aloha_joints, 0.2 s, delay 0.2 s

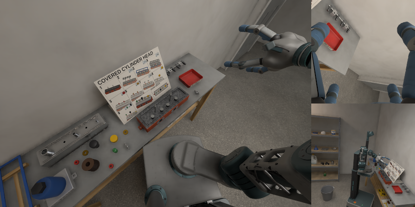R joints 120 -56 -15 107 -70 29 64, 357 -269 411, 86 11 -50, 32 -88 36, 153, tips 0 -85 158, 86 0 158, 0 86 158, -86 0 158. Torso joints 589. Base. Head -10 58. Camera 8 151 696, 52 -9 -85, -17 -99 0
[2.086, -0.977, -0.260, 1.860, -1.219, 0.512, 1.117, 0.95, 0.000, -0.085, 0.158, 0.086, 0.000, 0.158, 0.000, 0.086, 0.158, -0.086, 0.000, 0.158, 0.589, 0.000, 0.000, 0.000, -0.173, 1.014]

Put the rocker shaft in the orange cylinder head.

[1.773, -1.064, -0.446, 2.107, -0.712, 0.498, 0.768, 0.74, 0.000, -0.066, 0.157, 0.068, 0.000, 0.158, 0.000, 0.068, 0.158, -0.068, 0.000, 0.158, 0.589, 0.000, 0.000, 0.000, -0.173, 1.014]
